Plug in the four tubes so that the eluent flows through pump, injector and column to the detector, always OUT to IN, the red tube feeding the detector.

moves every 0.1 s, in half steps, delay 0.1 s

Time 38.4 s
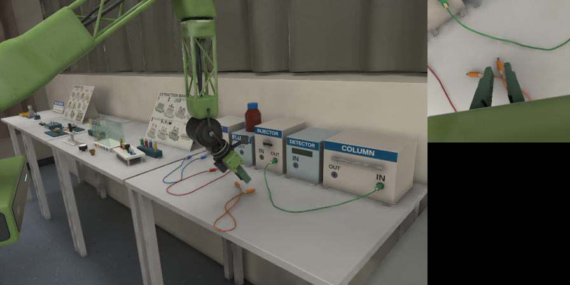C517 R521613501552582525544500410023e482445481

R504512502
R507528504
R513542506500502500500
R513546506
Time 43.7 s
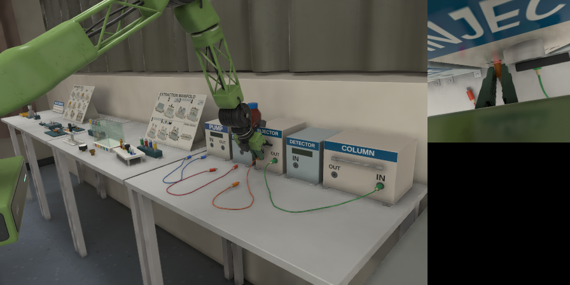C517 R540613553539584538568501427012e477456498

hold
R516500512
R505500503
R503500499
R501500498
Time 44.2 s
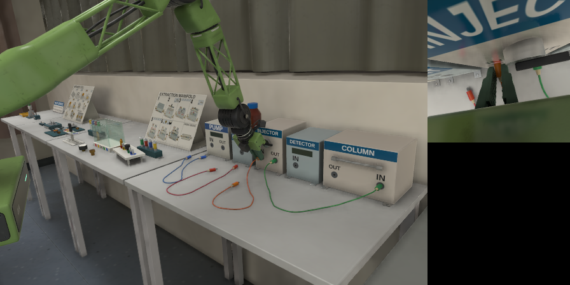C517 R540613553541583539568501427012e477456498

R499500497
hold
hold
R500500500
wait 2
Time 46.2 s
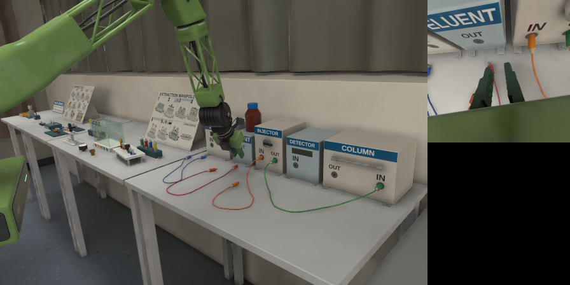C517 R517611558534582546581500441023e468450502

R486506506
hold
hold
hold
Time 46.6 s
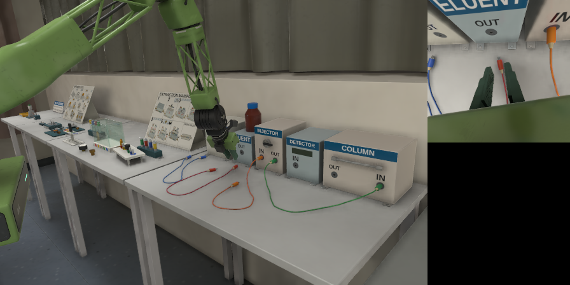C517 R513612560532582548583500445023e467451504

R503512504
R507528508
R510542512
R509546513
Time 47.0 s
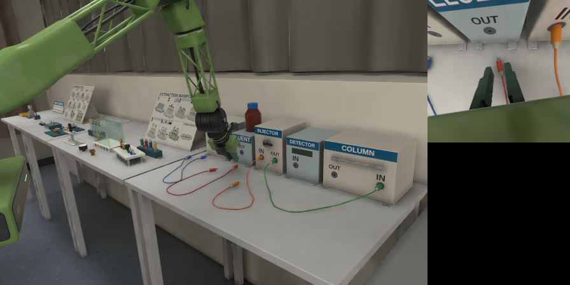C517 R514617561532582548583500445023e468454505

R505538509
R504526506
R502512501
R500506500
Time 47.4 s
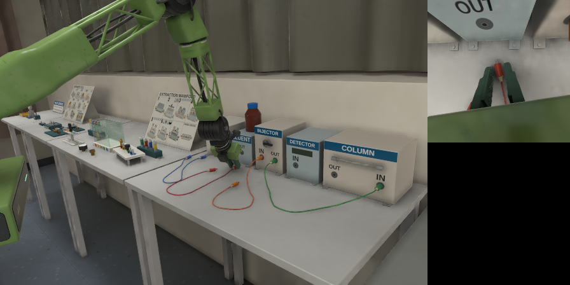C517 R515624563532582548583500445023e470461508

hold
R500500500500500500477
hold
hold
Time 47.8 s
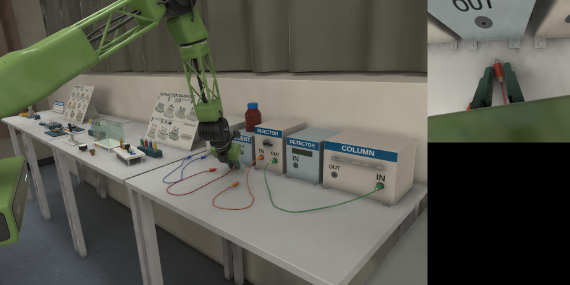C517 R515624563532582548583500445019e471462509

hold
hold
hold
hold
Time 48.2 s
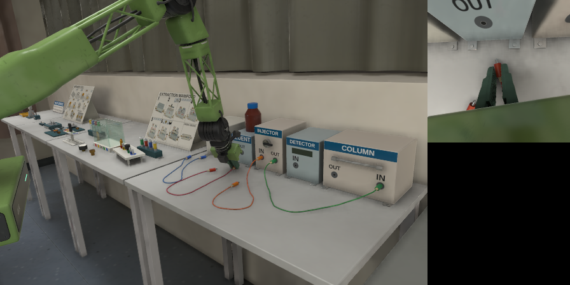C517 R515624563532582548583500445012e471462509

hold
R494480495
R490458488
R489432477500504500500
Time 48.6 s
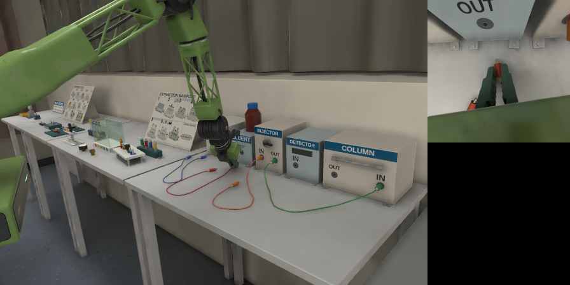C517 R514621562532582548583500445012e470460508

R494422466500506500500
R519438447500506500500
R549466431499506502500
R565490425499506502500
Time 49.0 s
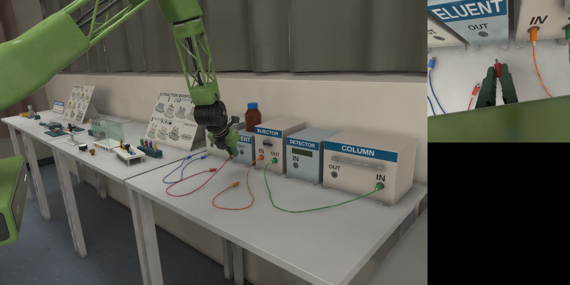C517 R516607552534582547581500441012e467447500

R568496424500506500500
R570500425500506500500
R572502426500506500500
R572500426501506498500
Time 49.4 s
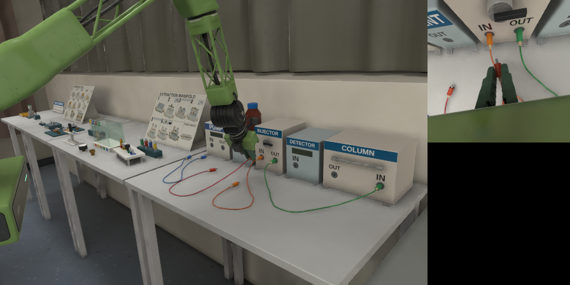C517 R532607535535582545578501438012e477445487

R570500425500506500500
R571500423500506500500
R571500423498506499500
R570500425498506499500
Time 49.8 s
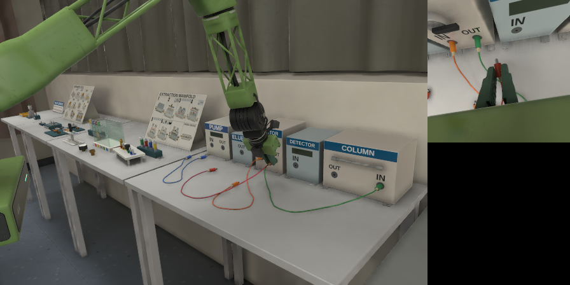C517 R548607519537582544575500434012e487446473

R569502427500506500500
R572500426500506500500
R571500423500506500500
R572500426501506498500
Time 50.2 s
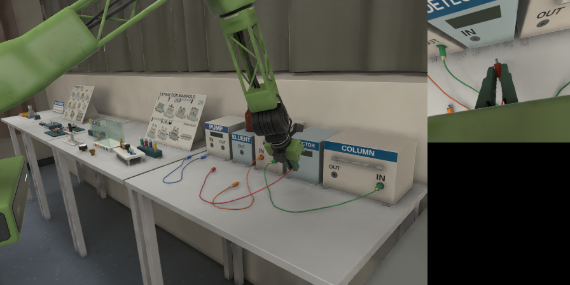C517 R564607502539582541572500431012e495448459

R573504433501506498500
R577516462500506500500
R575528492500506500500
R556530512
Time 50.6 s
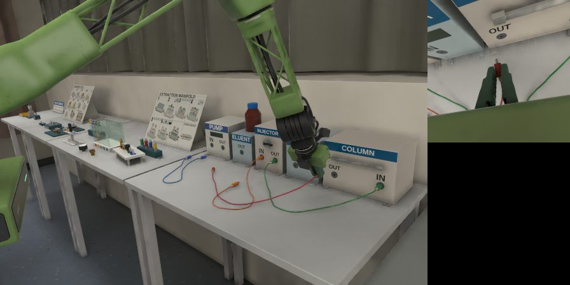C517 R580609490541582540569501428012e503453448

R533520518
R514510513498502499500
R504504506
hold
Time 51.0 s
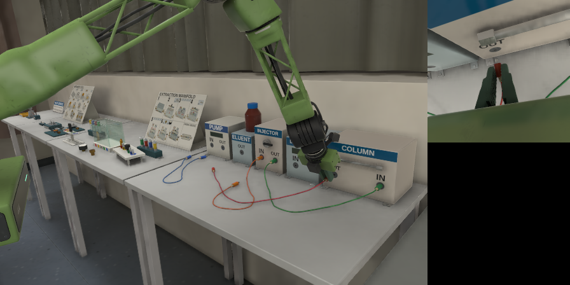C517 R587613493542582539568500427012e506461450

hold
hold
R507500504
R513500506
R514502507502500501500
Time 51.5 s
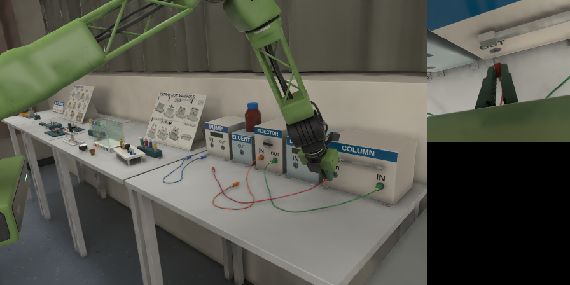C517 R587613494542582539568500427012e506461450

R514500509
R513500511
R511500510
R509500509
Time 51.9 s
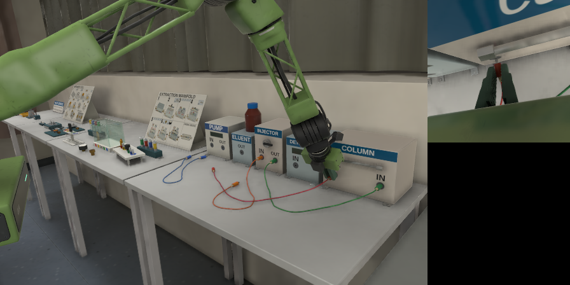C517 R590613496541582539568501427012e507463451

R514498511501500498500
R517500515
R523500518
R523502518
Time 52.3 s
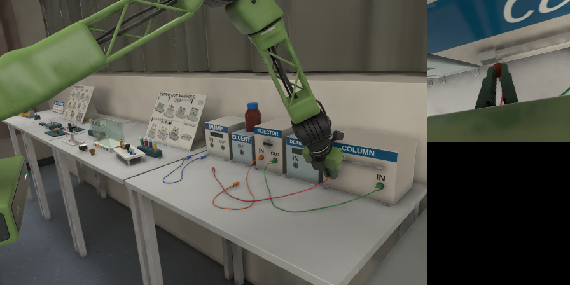C517 R591613496541583539568501427012e507463452

R526502519
R531502524
R533502527
hold
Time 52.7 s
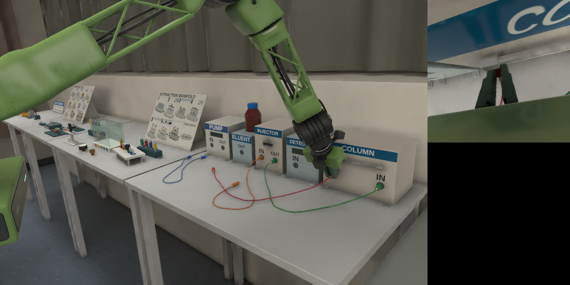C517 R592613498540583538568501427012e507464452

R528500520
hold
hold
R517500511
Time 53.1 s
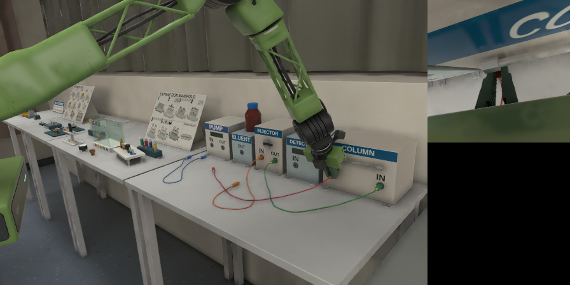C517 R592613498540584538568501427012e507464452

R508500502
R503500499
R501500498
hold
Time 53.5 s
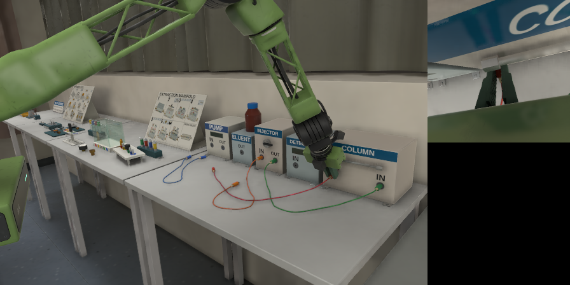C517 R592613498541582539568500427012e507464452

hold
R501500498500500500511
hold
hold
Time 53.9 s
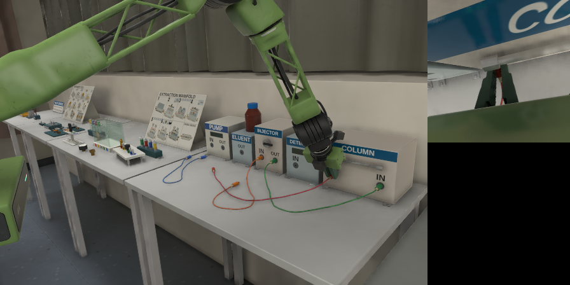C517 R592613497541582539568501427016e507464452

hold
R494490495
R485474486
R467460468
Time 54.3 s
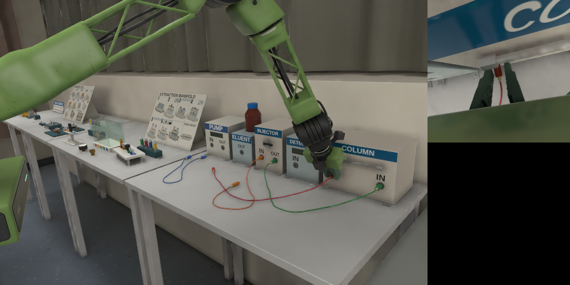C517 R591613497542582539568501427023e507463451

R443458448
R430466435
R422480431
R433492441
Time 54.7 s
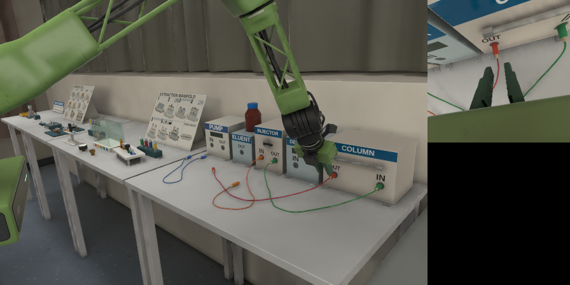C517 R580604486542582539568500427023e502450445

R454496458
R472500475
hold
hold
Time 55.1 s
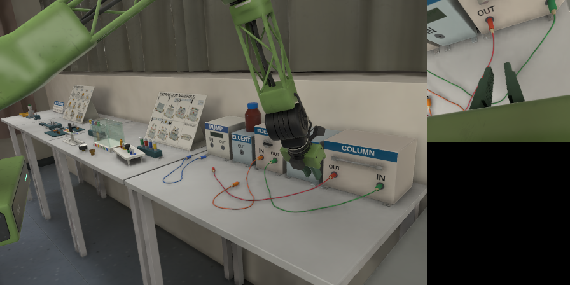C517 R569603476542582539568500427023e500444439

R500500500
hold
B500498503
B502491512
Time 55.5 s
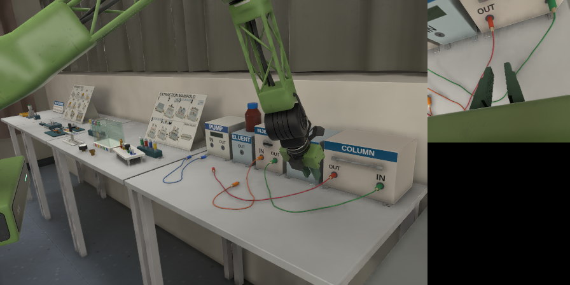C517 R569603476542582539568500427023e500444439

B506482525
B508473537
B509465548
B510458558
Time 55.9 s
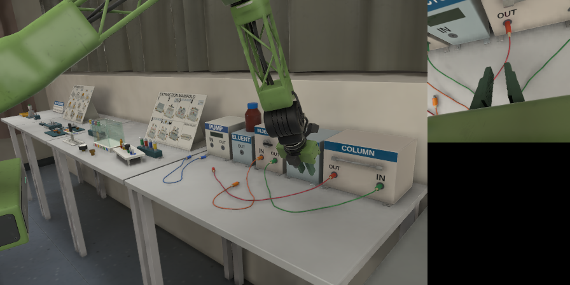C517 R567603488538582543575500433023e501444444

B509453565
B508450570
B505448573
B501448574
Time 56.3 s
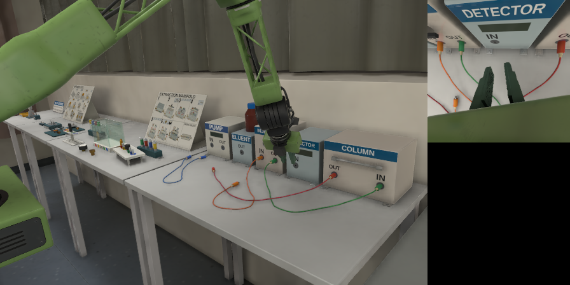C517 R557603515528582550587500450023e502444457

B499451571
B497456567
B495461561
B493468552
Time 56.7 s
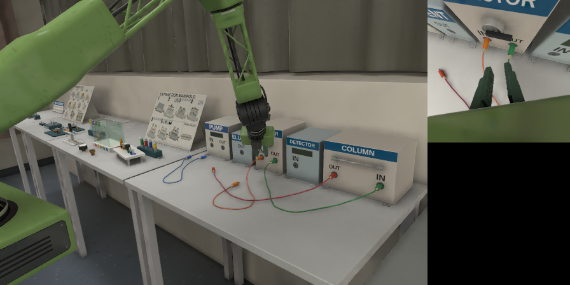C517 R535603537517582555595500470023e494444469

B493475542
B496482530
B497490518
hold
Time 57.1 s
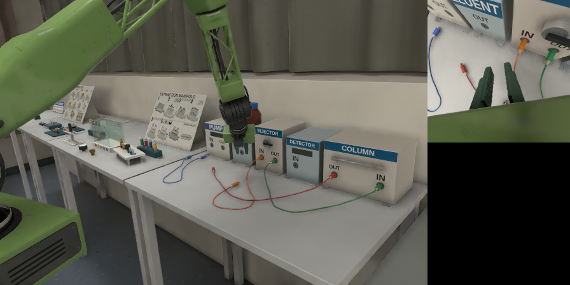C517 R520603546510582556598500481023e486444475

hold
hold
hold
hold
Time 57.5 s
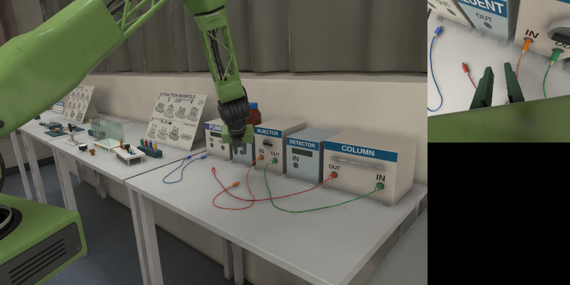C517 R519603546510582556598500482023e486444475

hold
hold
hold
R487506500500494500500
R472514502500488500500
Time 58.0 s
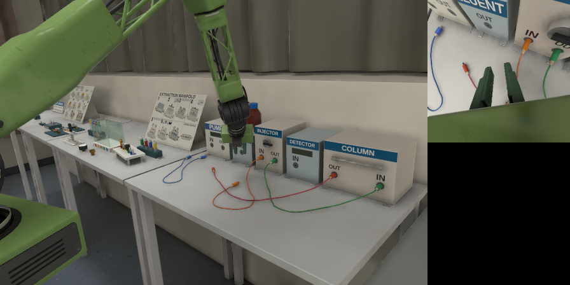C517 R519603546510582556598500482023e486444475

R454522504500478500500
R438530503500470500500
R435532502500470500500
R439528502500472500500
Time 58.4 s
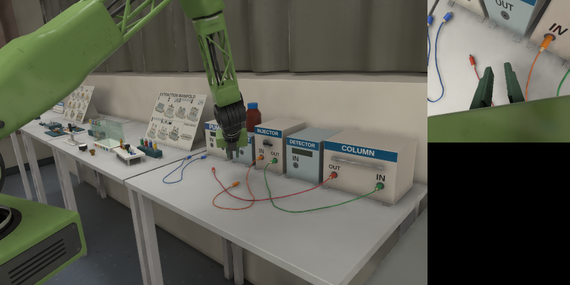C517 R510607546501582557600500498023e485447478

R454520502500478500500
R472514502500486500500
R487506500
hold
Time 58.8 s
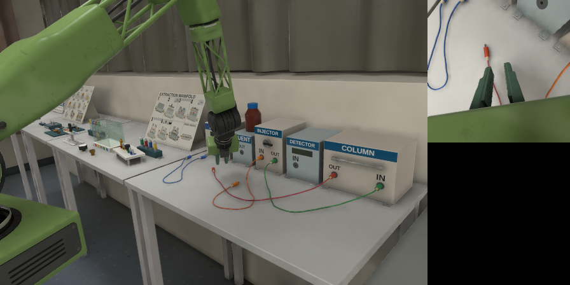C517 R499612547492582557599500514023e483450482

hold
hold
R491502514500502500500
R481504531500504500500
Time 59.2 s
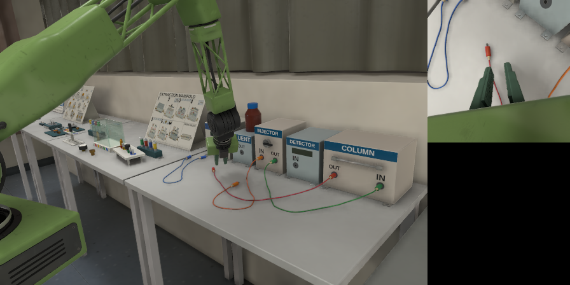C517 R499612547492582557599500515023e483450482

R469508550500506500500
R466516557500510500500
R475536543500510500500
R488550525500508500500
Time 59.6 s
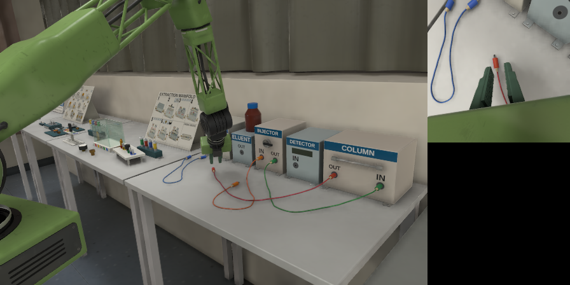C517 R493614556494582557600500510023e476453488

R497544512
R498530504
R500516500
R500508500
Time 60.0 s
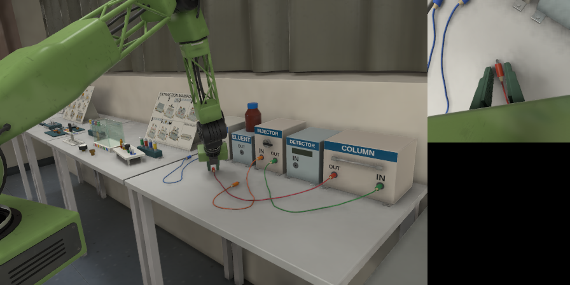C517 R491623560496582557600500506023e475461494

R500502500
hold
R500500500500500500477
hold
hold
